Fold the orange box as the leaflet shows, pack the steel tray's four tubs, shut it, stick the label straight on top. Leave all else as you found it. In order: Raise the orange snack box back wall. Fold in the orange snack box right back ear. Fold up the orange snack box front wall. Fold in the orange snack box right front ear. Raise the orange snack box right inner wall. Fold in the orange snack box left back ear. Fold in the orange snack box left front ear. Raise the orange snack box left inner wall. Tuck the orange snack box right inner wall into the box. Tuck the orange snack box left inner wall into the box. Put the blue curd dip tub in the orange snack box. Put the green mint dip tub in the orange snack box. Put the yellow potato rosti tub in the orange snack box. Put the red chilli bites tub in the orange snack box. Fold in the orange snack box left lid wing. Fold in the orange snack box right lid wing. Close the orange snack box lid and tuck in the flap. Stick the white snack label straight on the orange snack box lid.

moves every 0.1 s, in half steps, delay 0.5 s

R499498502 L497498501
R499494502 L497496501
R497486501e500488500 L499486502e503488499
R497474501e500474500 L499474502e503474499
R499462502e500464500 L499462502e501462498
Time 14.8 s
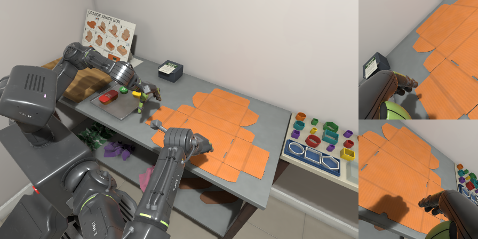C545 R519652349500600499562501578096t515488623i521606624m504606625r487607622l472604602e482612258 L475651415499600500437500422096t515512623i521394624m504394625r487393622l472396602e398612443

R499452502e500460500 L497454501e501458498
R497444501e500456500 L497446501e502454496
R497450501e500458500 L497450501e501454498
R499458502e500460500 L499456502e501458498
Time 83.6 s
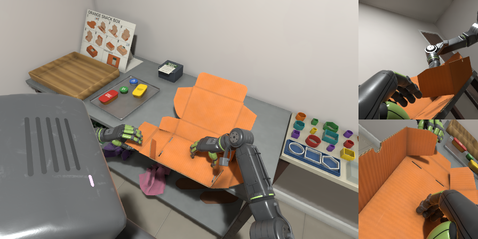C545 R534681367500600501412500547073t515503624i521590625m504591625r488591621l473591609e569648287 L463679383585552491448585505052t515487624i521420625m504419625r488419622l472417609e370668331

L571450494501518503500t499496500
L576458483501518503500t499495500
Rt498504500m500507501 L579470473501512503500e548496535
L580482466501508503500t499495500e541498526
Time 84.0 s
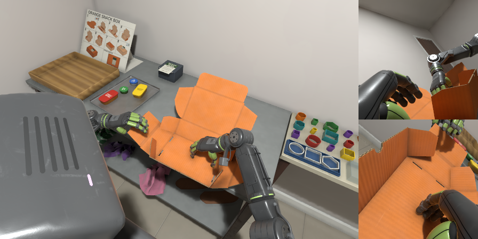C545 R534681367500600502412500547073t515503625i521590625m503591626r488591621l473591609e569648287 L468666385583553484448585510054t516489624i521420625m504419625r488419622l472417609e373663342

L579498464501504503500
L580508465501502503500t499496499
Rm501506501 L576522465501500503500t500496499
L571530467
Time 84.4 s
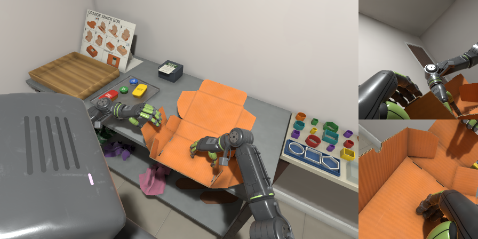C545 R534681367500600501412500547073t516503625i521590625m504591625r488591621l473591609e569648287 L484652383579554472449584518054t515489625i521420625m504419625r488419622l472417609e385661353

Rt497504501 L522512490t501496500
L460480523e470486504
Rm500505502 L418470543499498497500t501502501e446476501
L407476549498498495500t500504501e443480494
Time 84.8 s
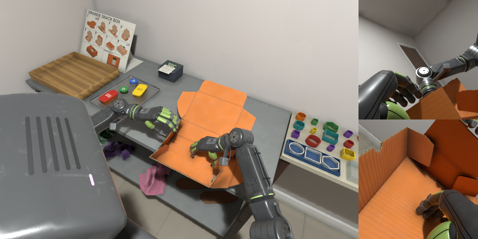C545 R534681367500600501412500547073t516503624i521590625m504592625r488591621l473591609e569648287 L500651376576557469447582521053t514488624i521420625m504419625r488419622l472417609e394662357

Rm500504502 L407488549498496495500t500504501
Rt498502500i500499500m500502501 L407492549497490496500t500503500
Rt499507500i500496500m500499500 L408482541497490496500
Rt500511500i500494500m500497500 L413466530500492500500t500499500i500502500m500502500r500502500l500502500e441468486
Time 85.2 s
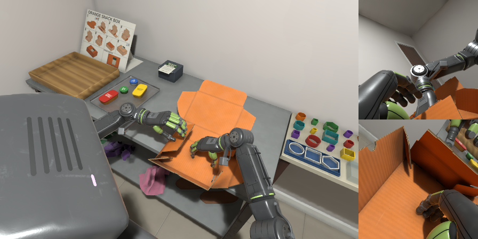C545 R535681367501600501412500548073t516504625i521590625m504592625r488591621l473591609e569648287 L504652374576557469447582521046t515481624i521420625m504419625r488419622l472417609e396663357

Rt500512500m500497500 L447464524506498516500t501495500m500501500
Rt500510500i500498500 L487470523511504534500t500498500i500502500m500502500r500502500
Rt500508501i500499501m500499501 L518478524516506545500t501493499i500504500m500502500r500503500l500503500
Rt500506501i500500501 L528482526519506549500t500498500i500502500l500501500
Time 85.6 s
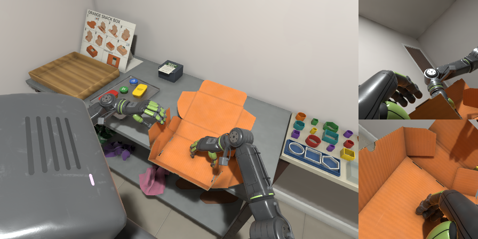C545 R534681367501600501412500548073t516503625i521590625m504591625r488591621l473591609e569648287 L484648384579554472449584518051t515486625i521420625m504419625r488419622l472417609e384659354

L532484526519506549500t500495500i500503500r500504500l500504500
Rt499504500i500501500m500499500 L532484526518506550500t501485497i500508499m500505499r500505500l500505500
L533484524520504551500t500499500i500504500m500505500l500504500
L534486522521504550500t500500501i500504500m500505500r500504500l500504500
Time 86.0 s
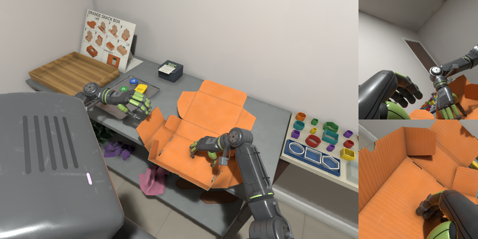C545 R534681367501600501412500547073t516502624i520588625m504590625r488591621l473591609e569648287 L471642390573564476440577521047t515483624i521422625m504421625r488421622l472419609e376650356

L533492520519506549500m500504501
Rt499503501 L534498518517506548500t500494499i500504500m500501500
Rm500500501 L549518523514504535500t499500500i500500501m500502500
L568542529508502517500t500502500i500499500m500501500
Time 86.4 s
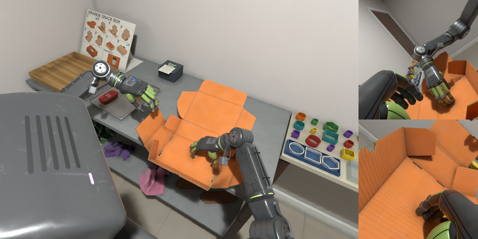C545 R534681367500600501412500547073t516502624i520588626m504591625r488591621l473591609e569648287 L476640394548586483420551532040t515479624i521425625m504423625r488424622l472422609e386637369

L578566532
Rt499502500 L580578528502500501500t500502500e569514499
Ri501502500 L556558517
L525522507
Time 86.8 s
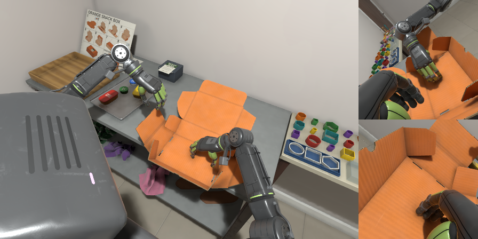C545 R534681367500600501412500547073t516502624i520588626m504591625r488591621l473591609e569648287 L481638400508600497409509541030t515475624i521431625m504429625r488429622l472427609e403625377

hold
hold
hold
hold
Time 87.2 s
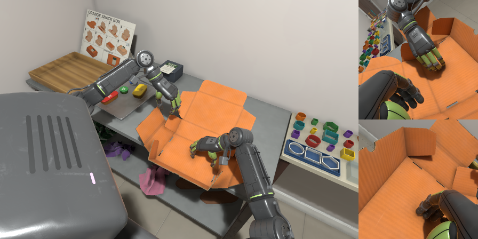C545 R534681367500600501412500547073t516502624i520588626m504590625r488591621l473591609e569648287 L496651406499600500409499542032t515477624i521430625m504430625r488429622l472427609e419625378

L501498498
hold
L501498498
hold
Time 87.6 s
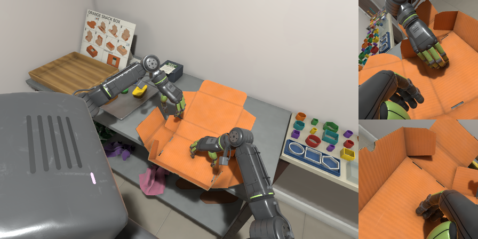C545 R534681368500600501412500547073t516502624i521588626m504591625r488591621l473591609e569648287 L499654407500600500409500542032t515477624i521430625m504430625r488429622l472427609e422625378

hold
L504516506
L505532513500502500500
L506538516
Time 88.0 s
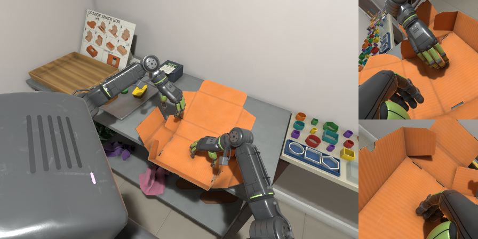C545 R534681368500600501412500547073t516502624i521588626m504591625r488591621l473591609e569648287 L499653407500600500409500542032t515477624i521430625m504430625r488429622l472427609e422626378

L506536516
L506538516
L505536513500502500500t500496500i500504500m500504500r500504500l500504500
L509520504t501490498i500504499m500503499
L516502494t500496500i500504500m500505500r500504500l500504500
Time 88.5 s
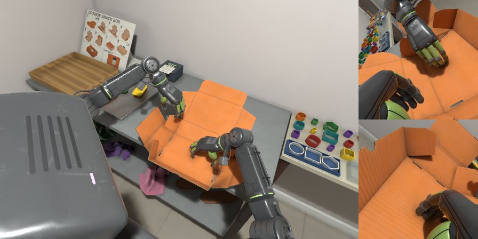C545 R534681368500600501412500547073t516502624i521588626m504591625r488591621l473591609e569648287 L499657408500600500410500543032t515477624i521430625m504430625r488429622l472427609e422627378

L518494491t500497500i500504500m500504500r500504500l500505500
L517494488m500504501r500505500l500506500
L517494488t500497500i500504500m500505500r500505500l500506500
L516496490t500497500i500504500m500504500r500504500
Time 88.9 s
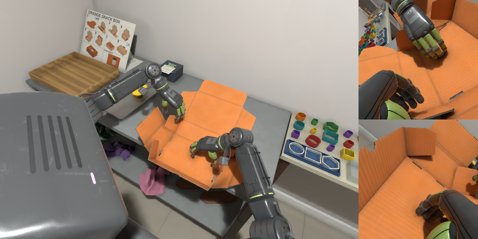C545 R534681368500600501412500547073t516502624i521588626m504591625r488591621l473591609e569648287 L500664411500600500410500543032t515477624i521430625m504430625r488429622l472427609e425629377

L510496493t500496500i500504500
Lt500498500i500501500r500503500l500502500
Lt500493498i500502499m500502499r500505500l500504500
L502500501t501484495i500508498m500506498r500505500l500505500
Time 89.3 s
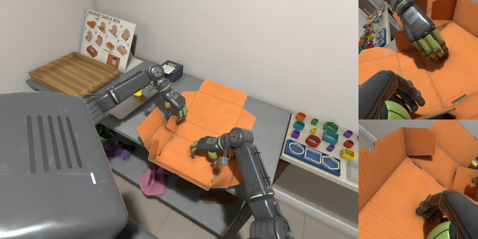C545 R534681368500600501412500547073t516502624i521588626m504591625r488591621l473591609e569648287 L503665410500600500410500544020t515471624i521436625m504436625r488436622l472434610e427629377

Lt503474489i499514495m500509497r500504500
Lt504469484i499517493m500510496
Li499515493m500509495
Lt504473485i499517492m501511495r500502500l501502500
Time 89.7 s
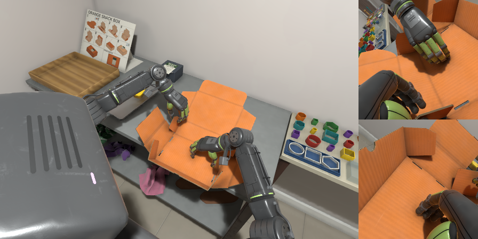C545 R534681368500600501412500547073t516502624i521588626m504591625r488591621l473591609e569648287 L505664408500600500410500544013t515468624i521440625m504440625r488440622l472438610e428629377

Li500518492m501512495r500503500l501503500
hold
Lt505473485m501512494
Li503518492m501512494r500506497
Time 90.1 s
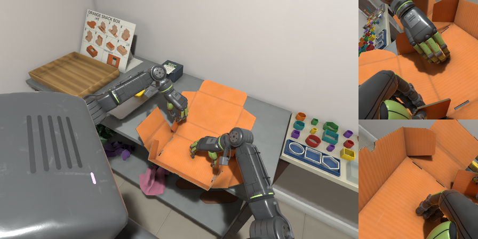C545 R534681368500600501412500547073t516502624i521589626m504591625r488591621l473591609e569648287 L505664408500600500410500544000t516457621i520445624m504443625r488445622l472443610e428629377

L500500500
L497498488505494498500t505471484i501519492m501513494l500501500
L495498473509488495500i495517492r501502499
L494500466512486493500e438520500
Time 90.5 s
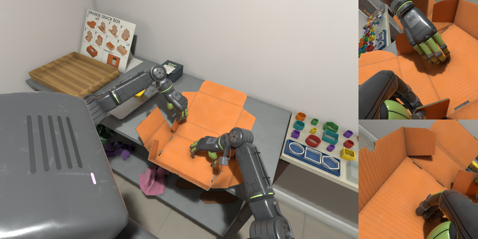C545 R534681368500600501412500547073t516502624i521589626m504591625r488591621l473591609e569648287 L505664408500600500410500544000t514457621i516445624m504444625r488447622l473446610e428629377

L496500467515484492500
L497504468516484490500
L498506466519482487500
L497508463518482486500
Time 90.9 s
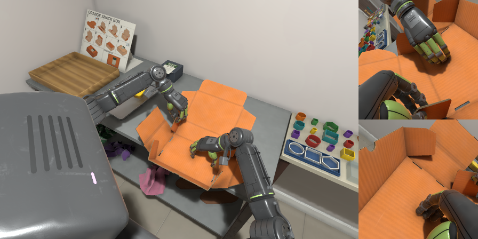C545 R534681368500600501412500547073t516502624i521589626m504591625r488591621l473591609e569648287 L505664407501600502409500542000t516457621i523446624m504444625r488452619l473446610e426630377

L497508463515484487500
L496510465512490488500t505470483i493517491r500498501
R503532493i500502500 L496512467511494492500
R503512493t499501501r500501500l500502499 L498510477t505469483i495519490m500515493r499497502l500502500
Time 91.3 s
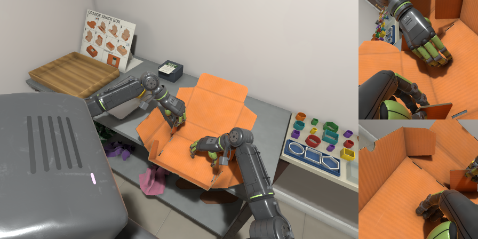C545 R534681368500600501412500547073t516502624i521589626m504591625r488591621l473591609e569648287 L504664401507599514405502532000t516458622i527447624m505445625r489453619l473447609e413635376

R502488492t499499501i500504500m500502501r500502500l500504499e508490497
R501454494t499498500i500505500m500503500r500503500 Li502519491r499495503
R501420494503502504500t500498500l499504498
R504398482509512513500
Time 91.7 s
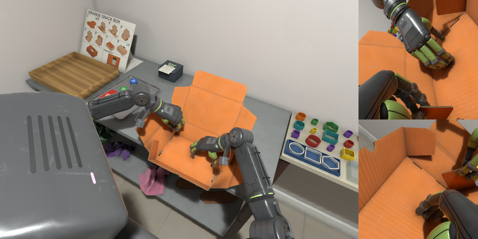C545 R534681368500600501412500547073t516502624i521588626m504590625r488591621l473591609e569648287 L503665395515595529403509521000t516457622i525447624m505444625r489454618l473447609e402639373

R510392469515522525500l500501500
R517400459521528532500l500499501
R519416454526530534500t500499500r500501500l500499501 Li501521490m502516492r499494504
R521440455529532533500l500501500
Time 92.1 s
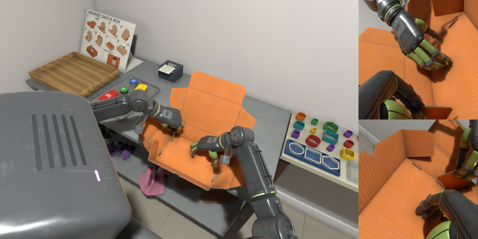C545 R535678367500600499412500547076t515501625i521592626m504592626r488593621l473593608e570646287 L503666393517593531403510521000t515457622i519446624m503445625r488455617l473449610e400640372

R520460456529534531500i500501500m500501501
R520470456530534530500e509528387
R521476455530534530500t500499500m500501500r500501500e501522384
R521478455530534530500
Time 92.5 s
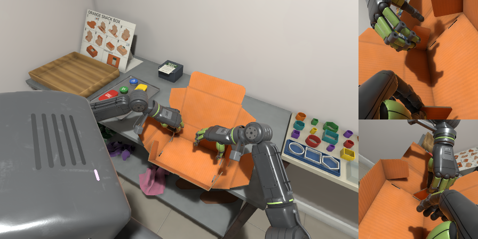C545 R536656362485598511420482558079t515500625i521594626m504594625r488594621l472595607e577644278 L503666393517594531403510521000t515457622i518445624m503445626r488455617l473449609e400640372

R522478453530532530500i500501500l500501500
R521482455530532530500 Lm497516491r499494504
R521488455529534529500t500499500m500501500r500501500
R524494449527534532500
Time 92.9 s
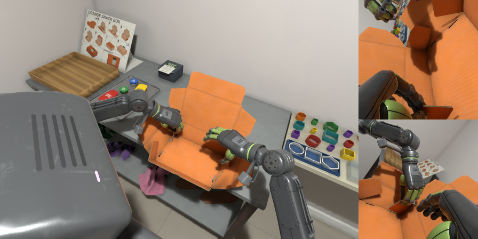C545 R539646354470587538444452567081t515499625i521595626m504595626r488595621l472596607e581649255 L503666393517594531403510520000t517457622i522446625m508445626r488455618l473449609e400640372

R527500442522530534500t500498500i500501500m500502500r500502500l500502499 L498504499
R541516426512526541500t500499500
R552530412505520546500t500498500i500502500m500502500r500502500l500503499
R556542403501518551500t500499500
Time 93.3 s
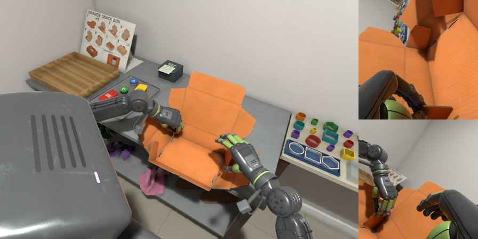C545 R543640345465568564473427563083t515498625i521596626m504595625r488596621l472596606e577653231 L503666392517594531403510520000t517457622i522446625m506445626r488455618l473449609e400640372

R555550402500518553500t500498500i500502500m500502500r500502500l499503499
R552554407501516551500t500499500
R544560419501514549500 Lt502470483m505517490r499492505
R525574450499510535500e422514492
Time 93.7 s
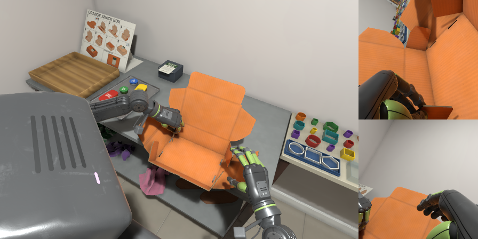C545 R548639335466550580502416554085t515496625i521597626m504597625r487597621l473596607e562661211 L503666392517594531403510521000t517457622i522446625m500445626r489456618l473449609e400640372

R507592481499506517500e439520513
R489606510499502506500e448532535
R478604523e456534543
R483564518
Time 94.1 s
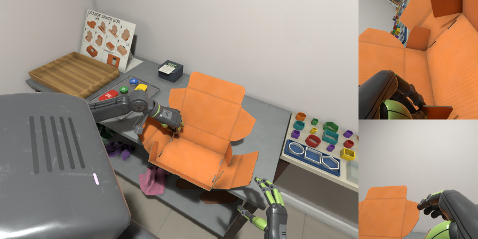C545 R561648313461533586545425549090t515494625i521599626m504599625r487600621l472599605e532672199 L503666392517594531403510521000t517457622i522446625m500445626r489456618l473449609e400640372

R492522507l500501499
hold
hold
Lt501470483i498521489m503518489
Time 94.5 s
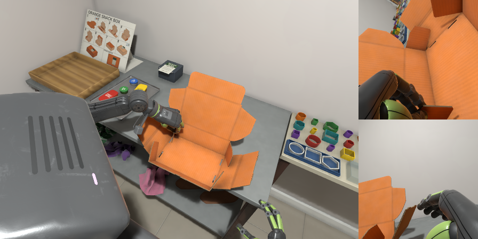C545 R565664307461526588559434546090t515494625i521599626m504599625r487600621l472598606e517676202 L503666392517594531403510521000t517457622i522446625m502445626r489456619l473449609e400640372

hold
R501498498
R500498496
hold
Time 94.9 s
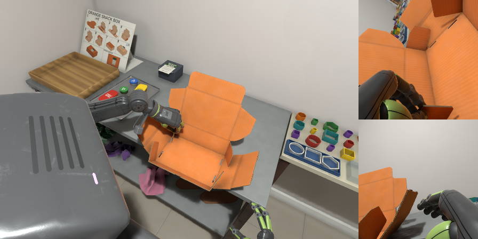C545 R562675310461526588559434546090t515494625i521599626m504599625r487600621l472597606e514679206 L503666392517593531403510521000t517457622i522446625m502445626r489456619l473449609e400640372

hold
hold
R503508526500498500500 L499510497500500500500
R506516549500494500500 L496516494t500471483m502519488r498491505
R501510555500494500500 L493520490503500499500
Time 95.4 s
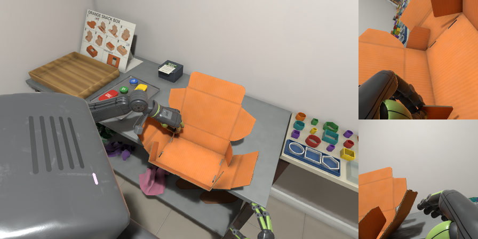C545 R562675310461527588559434546090t515494625i521599626m504599625r487600621l473596606e514679205 L503666392517593531403510521000t517457622i520446625m503445626r489456619l473449609e400640372

R490496546500496500500 L493522490503500499500
R474478537 L493522492
R462464529 L495518497496500503500i499522489m500517489r498489506
R458464524e502492486
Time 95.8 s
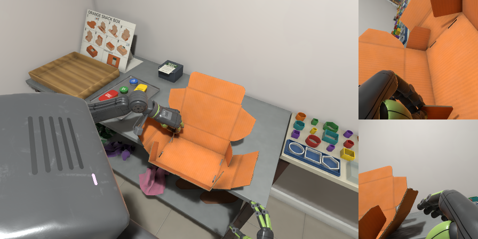C545 R562676313459526588558434547090t515494625i521599626m504599625r487600621l473596606e515680207 L503666392518593533403511521000t517457622i520446625m503445626r489456618l473449609e400640372

R458468524
R457472526 L500516500
R455476525 Lm501518489
R458484524
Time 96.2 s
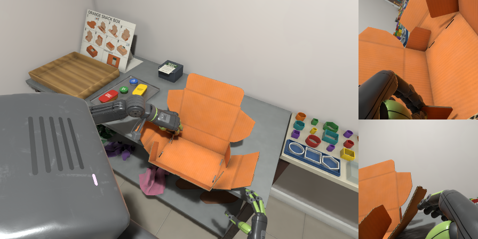C545 R559674322457526586557434548090t515494625i521599626m504599625r487600621l473596606e519682212 L502667390520591536403512521000t516457622i520446625m505445625r489457618l473449609e397642371

R460490523
R462492524
R465494523
R478496514
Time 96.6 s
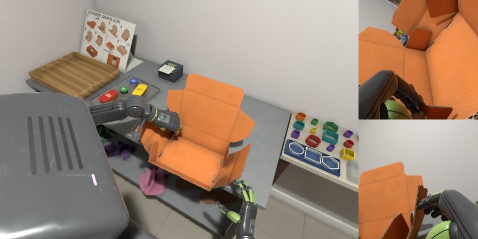C545 R549667327457526587557434548090t515494625i521599626m504599625r487600621l473596606e520681210 L502667390520591537403512521000t516457622i521446625m504445625r489457618l473449609e397642371

hold
Lr498488507
Ri501500500
hold
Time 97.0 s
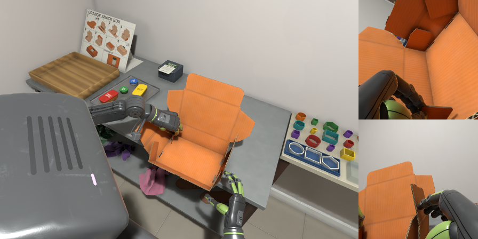C545 R541665332457526587557434548090t515494625i521600625m504599625r487600621l473596606e520681211 L502667390520591537403512521000t516457622i521446625m505445625r489457618l473449609e397642371

hold
R501500503 Li498522488m500518488r497486507
hold
R501500503
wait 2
Ri499500500 L503522493487484500500
L507526485481468498500
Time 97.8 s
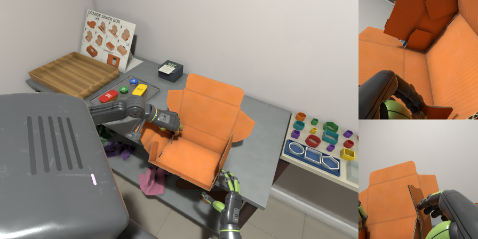C545 R539665333457526587557434548090t515494625i521600625m504599625r487600621l473596606e520682211 L502667390520591537403512521000t516457622i521446625m505445625r489457618l473449609e397642371

L508534484481468498500
L508534488487476499500r497483507
L503532493491488500500
L503528499492496503500m500519489r496480509
Lr496481509
Ri501499500 L501524503t505469482i498519491m500512495r499495503
